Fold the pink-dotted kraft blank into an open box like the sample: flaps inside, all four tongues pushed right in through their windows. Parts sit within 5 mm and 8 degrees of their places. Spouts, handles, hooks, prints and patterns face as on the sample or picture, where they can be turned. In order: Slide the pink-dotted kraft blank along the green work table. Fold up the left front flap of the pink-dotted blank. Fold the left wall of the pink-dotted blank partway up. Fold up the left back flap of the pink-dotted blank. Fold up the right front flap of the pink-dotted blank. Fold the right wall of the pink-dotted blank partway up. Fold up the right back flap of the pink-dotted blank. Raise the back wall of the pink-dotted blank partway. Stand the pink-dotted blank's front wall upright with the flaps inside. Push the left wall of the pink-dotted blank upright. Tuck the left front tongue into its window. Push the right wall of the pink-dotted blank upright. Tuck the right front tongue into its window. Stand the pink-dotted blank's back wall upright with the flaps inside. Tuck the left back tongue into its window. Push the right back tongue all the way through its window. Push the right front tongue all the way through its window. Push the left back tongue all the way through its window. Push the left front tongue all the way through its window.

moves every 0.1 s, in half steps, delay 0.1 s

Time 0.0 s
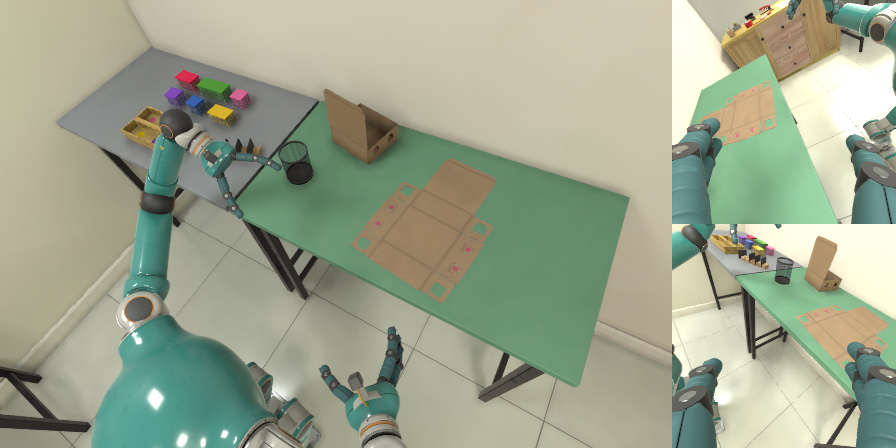C558 R483679284482554582592478534126t500425646i512574647m488574647e507713203 L424669381570556456430541442126t500575645i512426647m488426647e340697399

hold
R500496500 L500496500
R498488499e503492507 L498488499e507494500
R499478497e505484510 L499476497e510486499
R501468498e504472509 L499466497e511474497
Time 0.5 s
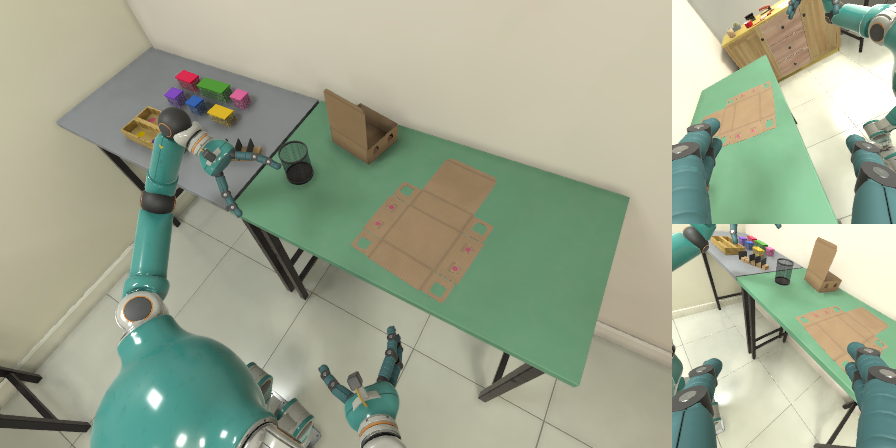C558 R483677284482554582591478534126t500425646i512574647m488574647e507712204 L424667381570556456430541442126t500575645i512426647m488426647e341697399

R500458500e502462508 L498456499e514466497
R498450499501500498500e501454505 L500450500501500498500e512458496
R498450499e500454504 L500450500e509456494
R500452500e501456503 L500452500e506456494
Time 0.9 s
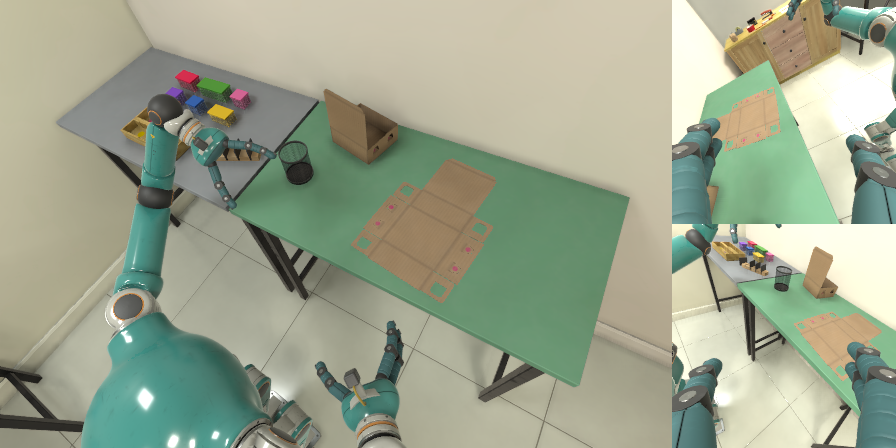C558 R483667283482554582591477534126t500425646i512574647m488574647e508704206 L423657381570556456430542442126t500575645i512426647m488426647e343689398

R500460500e499462502 L500458500e501458494
R498458499e498460499 L499458497502500501500e501456494
R499454497e498458499 L498454499e500454493
R499460497e497464498 L498460499e497460493
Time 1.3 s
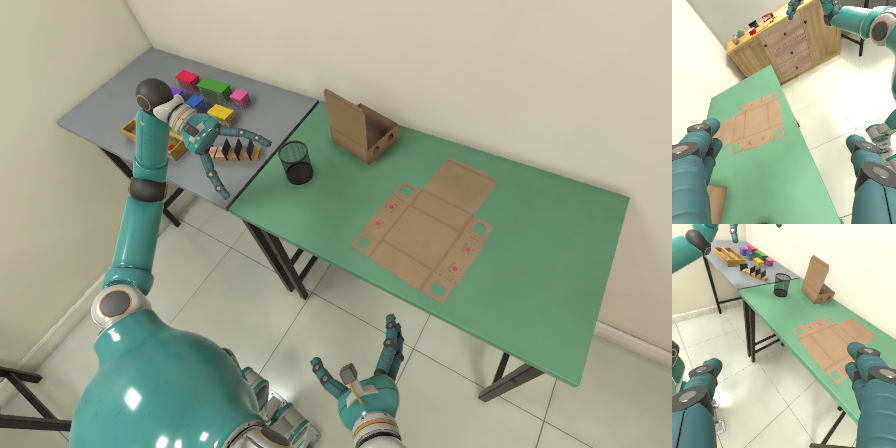C558 R483657283482554582591478534126t500425646i512574647m488574647e508694206 L423647380570556456430542442126t500575645i512426647m488426647e344679397

R500458500503500499500e497462498 L498458499e498458492
R500454500e495456497 L499454497501500498500e498454492
R498462499e497462498 L501462498e496460491
R498460499e495460497 L498460499e497456489
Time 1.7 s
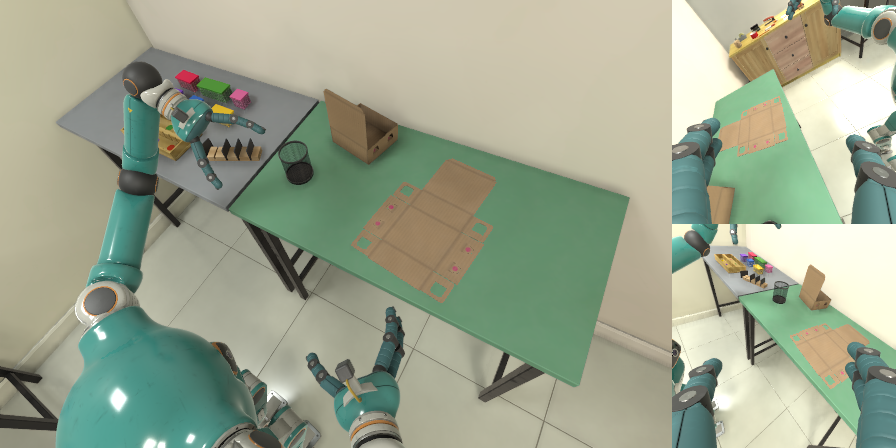C558 R483647283482553583591477534126t500425646i512574647m488574647e507685205 L423637380571556456430543442126t500575645i512426647m488426647e344669395

R499456497e494456494 L498452499e494450487
R499462497e494462494 L498462499e496456488
R500466500e493464496 L498466499e497462486
R500458500e491458492 L498458499501500498500e494452482
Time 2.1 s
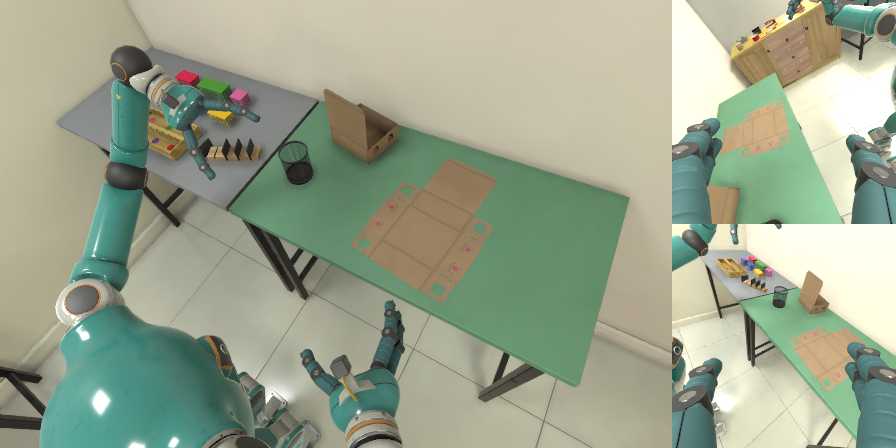C558 R482639282482553583591477534126t500425646i512574647m488574647e506676205 L423629380571556456430543442126t500575645i512426647m488426647e343660393

R498460499e489458491 L501460498e492450479
R500464500e487460490 L502466501e493452477
R503468502e486464489 L502472504499500502500e493454473
R506480506499502502500e484472488 L505484508e493462473
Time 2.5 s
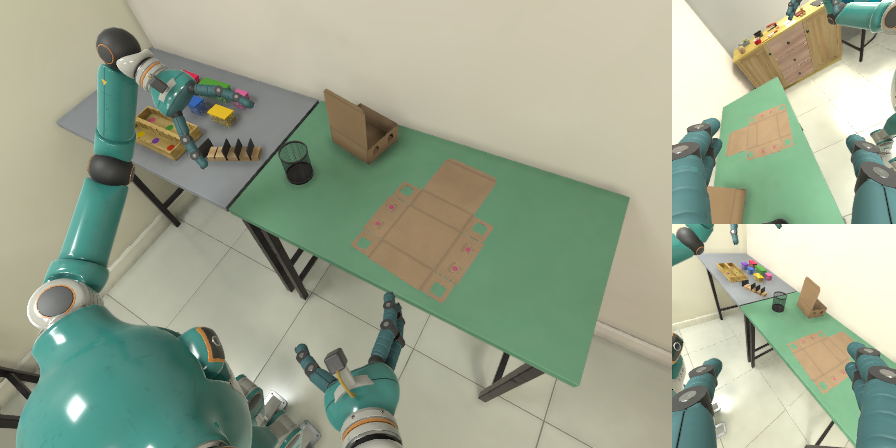C558 R482630282482553583591477534126t500425646i512574647m488574647e504667203 L423619380571555456431544443126t500575645i512426647m488426647e342649388

R505494508e490484494 L506498509499498502500e498480480
R507506507496500502500e499498502 L508512510498498503500e503498495
hold
R500496500 L500496500500500500500
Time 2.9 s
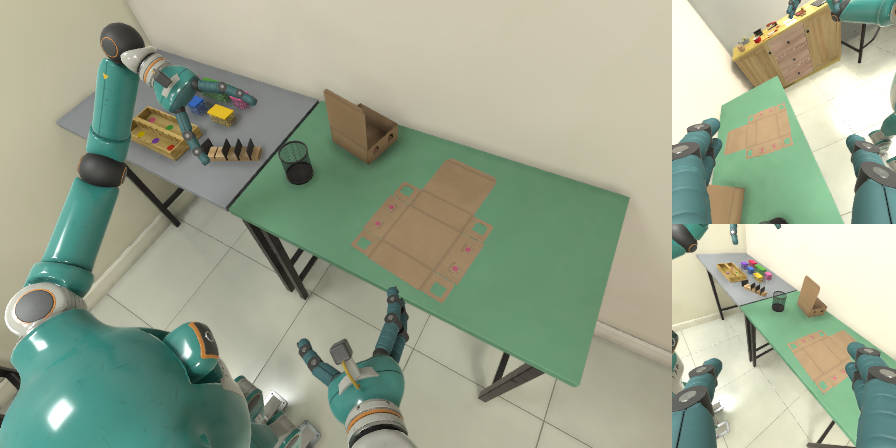C558 R484630284481555582592479535126t500425646i512574647m488574647e501663201 L424621382570556456430541441126t500575645i512426647m488426647e341644384

hold
hold
E500546
hold
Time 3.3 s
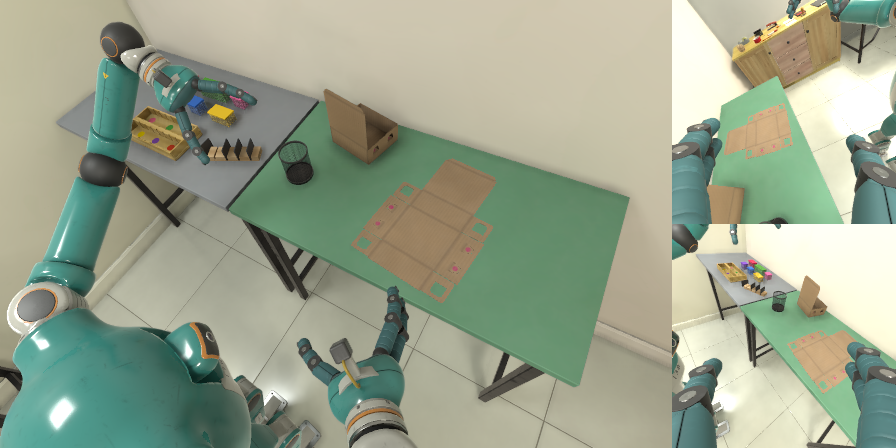C558 R483629284482554582592479534126t500425646i512574647m488574647e502663202 L424620381570556456430541442126t500575645i512426647m488426647e341644384

hold
hold
hold
hold
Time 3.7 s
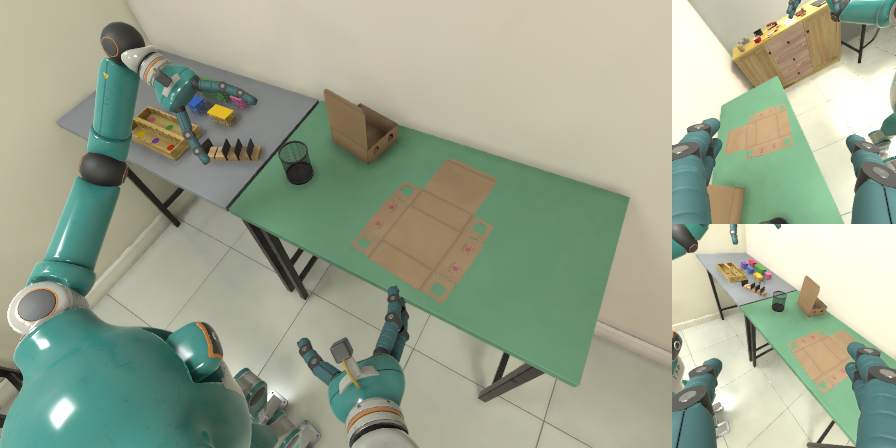C558 R483629284482554582592479534126t500425646i512574647m488574647e502663202 L424620381570556456430541442126t500575645i512426647m488426647e341644384

hold
B502497500
B506493500
B510489500
B513484499
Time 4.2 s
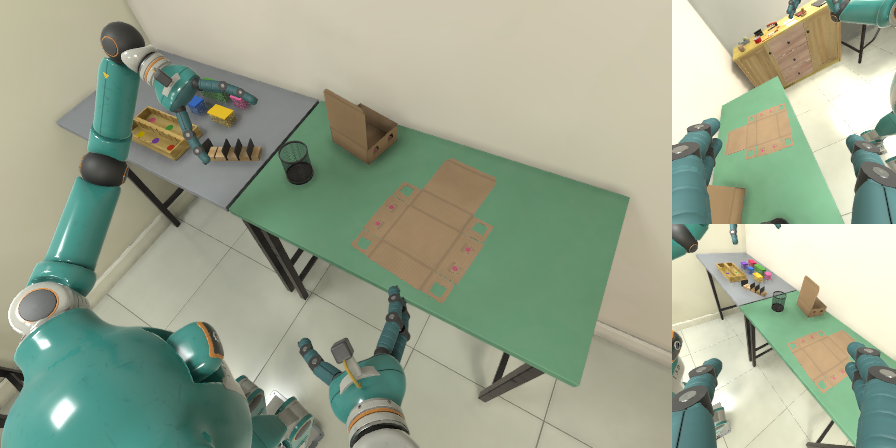C558 R484629284482554582591479534126t500425646i512574647m488574647e503663202 L425619381570556456430541442126t500575645i512426647m488426647e343644384

B516480499
B520477499
B523474500
B525471499
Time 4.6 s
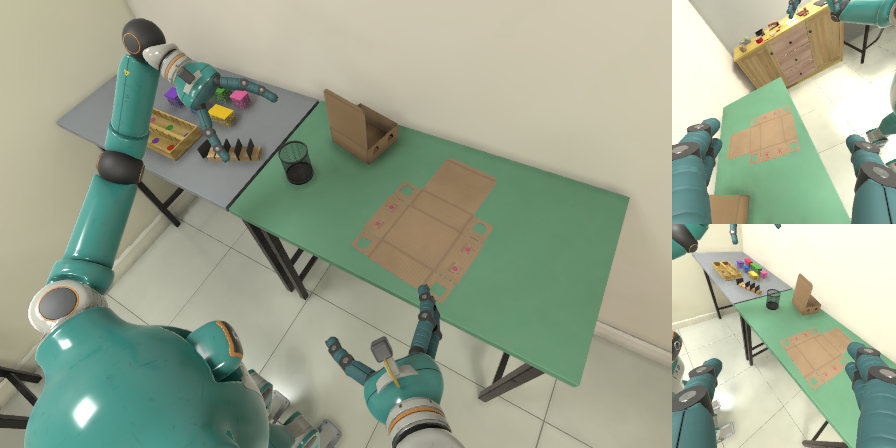C558 R496629284482554582592479534126t500425646i512574647m488574647e514663202 L436619381570556456430541442126t500575645i512426647m488426647e354644385

B526468499
B528466499
B530464499
B531463499
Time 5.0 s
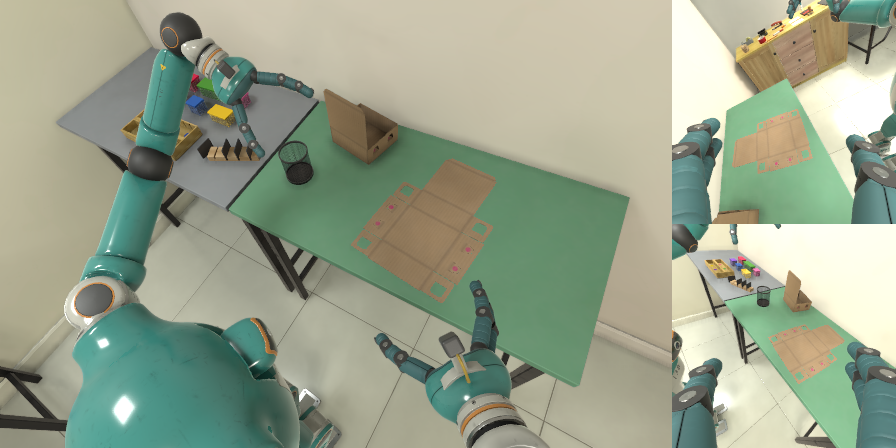C558 R514629284482554582592479534126t500425646i512574647m488574647e532663202 L455620382570556455430541442126t500575645i512426647m488426647e372644385

B531463499
B531463499
B531463499
B531464499
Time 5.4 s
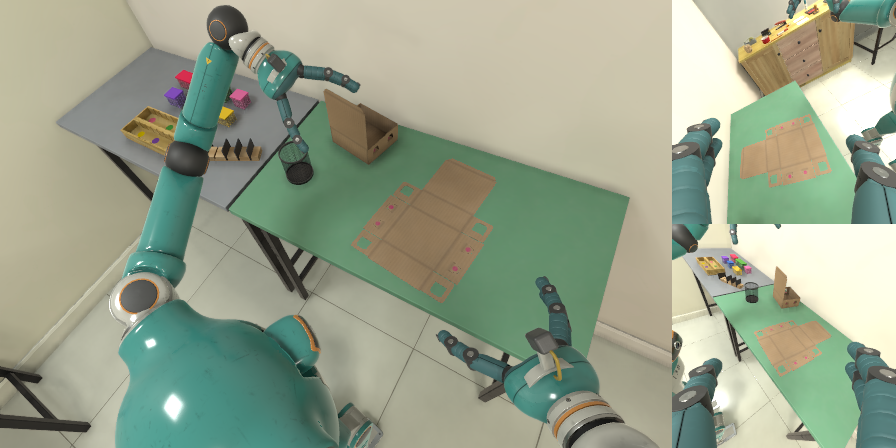C558 R536629284483554582592479534126t500425646i512574647m488574647e553663202 L477620382570556455430541442126t500575645i512426647m488426647e394644386

B529465499
B528467499
B526469499
B523472499
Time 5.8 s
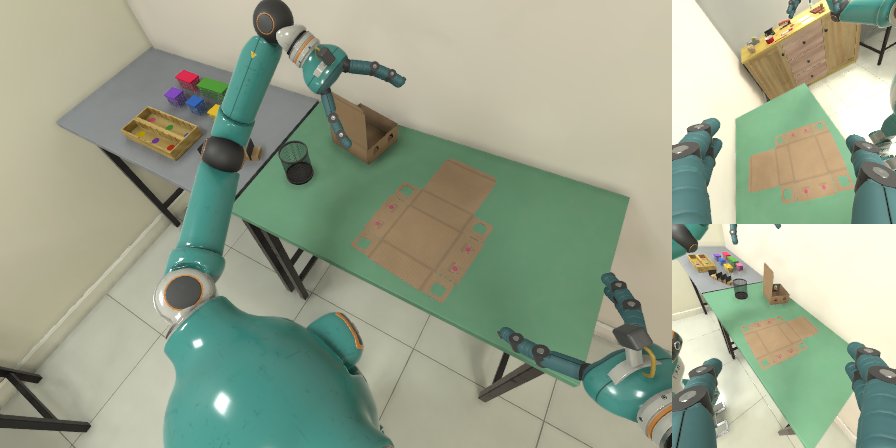C558 R556629284483554582592479533126t500425646i512574647m488574647e573663202 L498620383569556455429541442126t500575645i512426647m488426647e415644386

B520475499
B518479500
B515483500
B512487500
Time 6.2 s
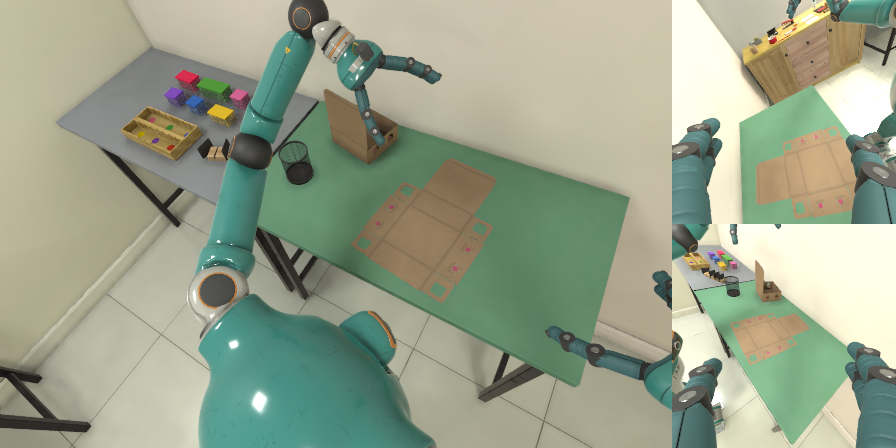C558 R571629284483554582592479533126t500425646i512574647m488574647e588663202 L512619383569556455429541443126t500575645i512426647m488426647e430644387

B508491499
B504495500
hold
hold
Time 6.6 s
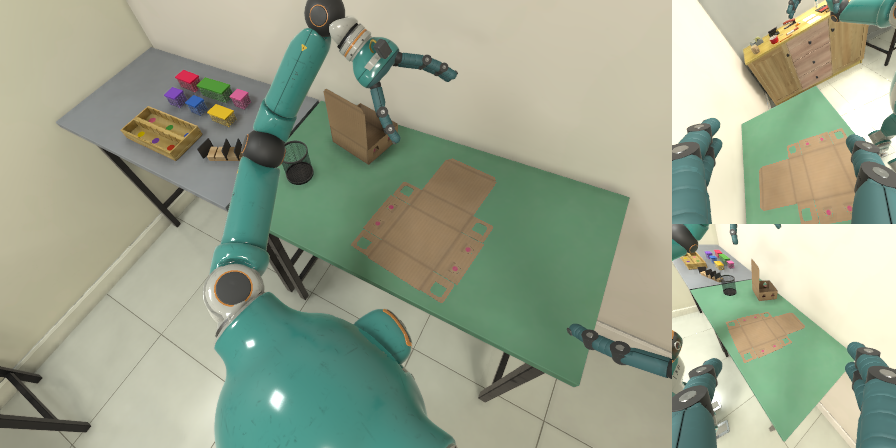C558 R577629285483554582592479533126t500425646i512574647m488574647e593663202 L518620383569556455429541443126t500575645i512426647m488426647e436644387

hold
hold
hold
hold
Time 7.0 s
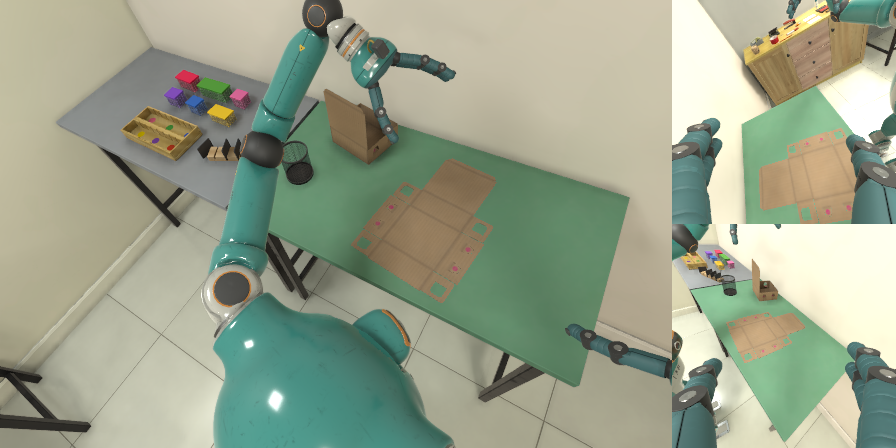C558 R576629285483554582592479533126t500425646i512574647m488574647e593663202 L518619383569556455429541443126t500575645i512426647m488426647e435644387

hold
E501501
E516515
E543541
E571567
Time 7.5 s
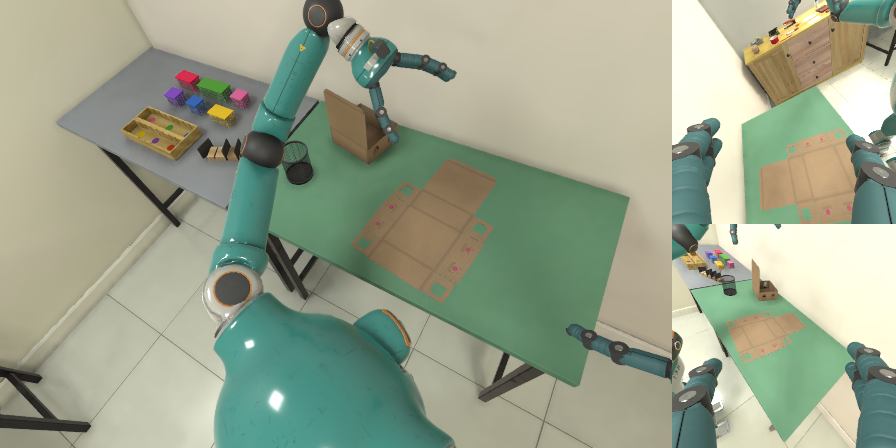C558 R576629285483554582592479533126t500425646i512574647m488574647e593663202 L518619383569556455429541443126t500575645i512426647m488426647e435644387

E584580
E576571
E549546
hold
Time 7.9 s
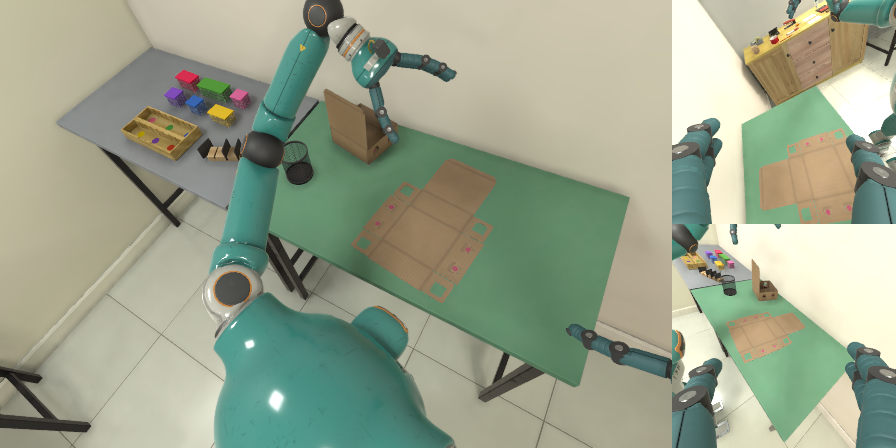C558 R576629285483554582592479533126t500425646i512574647m488574647e593663202 L518619383569556455429541443126t500575645i512426647m488426647e435644387

hold
hold
hold
hold
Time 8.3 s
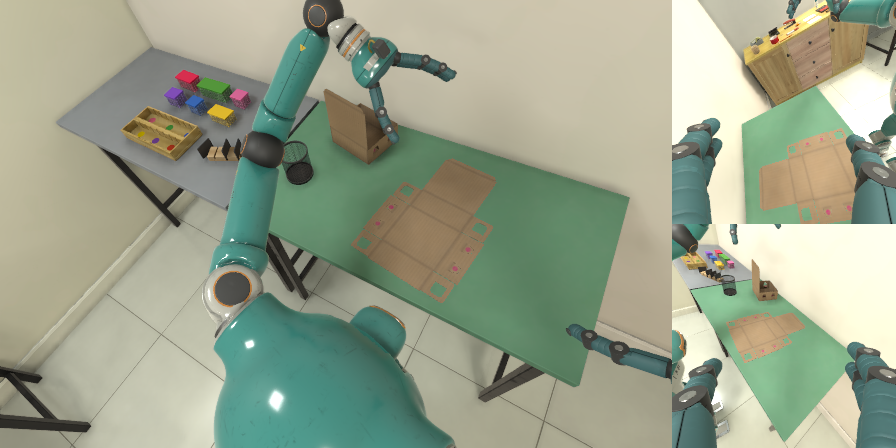C558 R576629285483554582592479533126t500425646i512574647m488574647e593663202 L518619383569556455429541443126t500575645i512426647m488426647e435644387

hold
R504510512498502511500t500505500i500495500m500495500 L498516501496494508500t500495500i500505500m500505500
R510520525493504525500t500512500i500488500m500488500 L497536502490488514500t500488500i500512500m500512500
R512532538488506538500 L496554505486482522500t500488500i500512500m500512500
R512540551484510546500t500510499i500490499m500490499 L495564506481476528500t500490500i500511500m500511500
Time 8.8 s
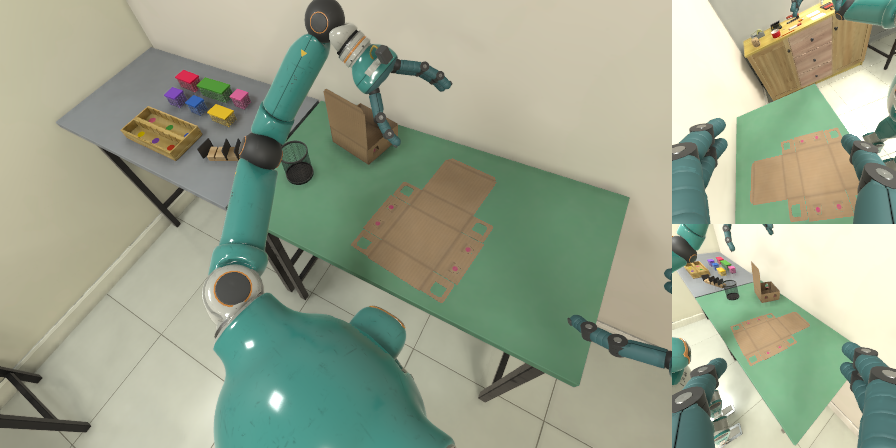C558 R577632288478555581594492532116t500433646i512565647m488565647e594664202 L517625383568559456430533436116t500567646i512434647m488434647e434646387

R511546556480512551500t500507500i500489500m500489500 L492570503476470532500t500493500i500511500m500511500
R507546559480514554500t500506500i500489500m500489500 L491572501474468533500t500494500i500511500m500511500
R501546560477516553500t500505500i500488500m500488500 L490570500474466536500t500495500i500511500m500511500
R498546563474516553500t500506500i500489500m500489500 L487568499472462537500t500494500i500511500m500511500
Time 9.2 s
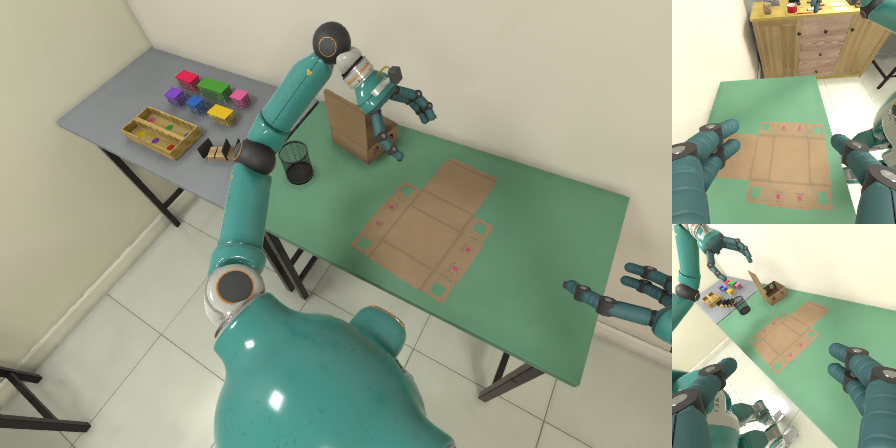C558 R579642300463555575592533520094t500442646i512553647m488553647e594665205 L516640384562568460442504418094t500558646i512447647m488447647e429651388

R493544562471518553500t500507500i500489500m500489500 L486564498471460535500t500493500i500511500m500511500
R487544561468518552500t500508500i500488500m500488500 L487562495471458535500t500492500i500511500m500511500
R483544559467520550500t500509500i500488500m500488500 L485560493471456535500t500491500i500512500m500512500
R482544557464522550500t500509500i500488500m500488500 L485558493471454535500t500491500i500512500m500512500
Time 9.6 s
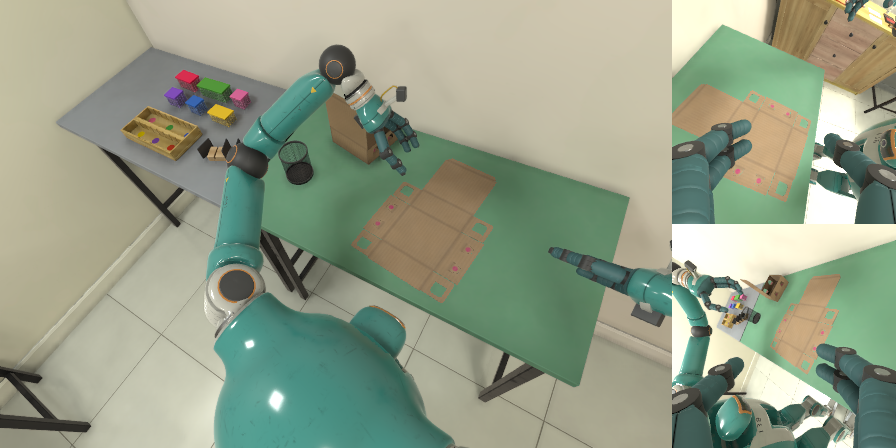C558 R576652314451555568572569497073t500450646i512540647m488540647e597665213 L513654383554575462473473408073t500550646i512460647m488460647e423654388

R479542557463522548500t500509500i500488500m500488500 L483554493470450534500t500491500i500512500m500512500
R475542557460524548500t500509500i500488500m500488500 L481552491468448535500t500492500i500512500m500512500
R470542554457526546500t500511500i500488500m500488500 L482550488468446535500t500489500i500513500m500513500
R470542551455528544500t500512500i500488500m500488500 L482548488470442537500t500488500i500512500m500512500
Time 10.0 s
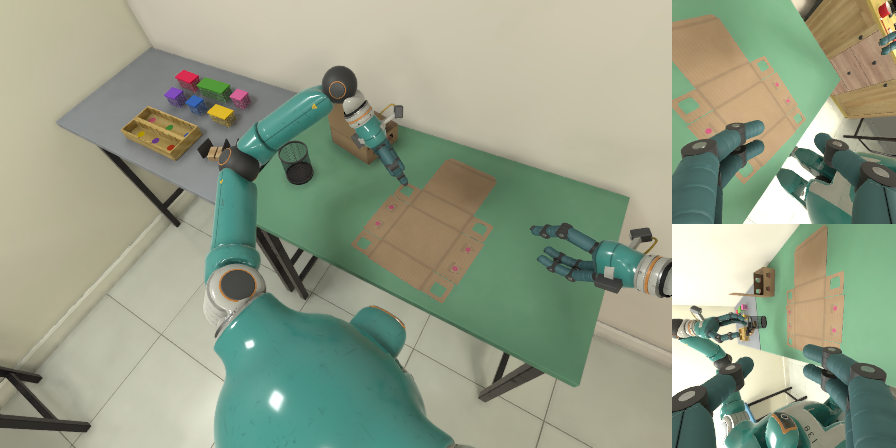C558 R571662326442554561540584463049t500461646i512526647m488526647e598667224 L509667382548580464518450415049t500540646i512473647m488473647e418656388

R469542549455528544500t500512500i500494500m500494500 L482548488470440537500t500488500i500506500m500506500
R468542548453530544500t500513500i500495500m500495500 L482546486468438535500t500487499i500505499m500505499
R464542546451532542500t500513500 L482544486467434536500t500487499
R464542546450534540500t500503499i500495499m500495499 L481542487467432536500t500495498i500506498m500506498
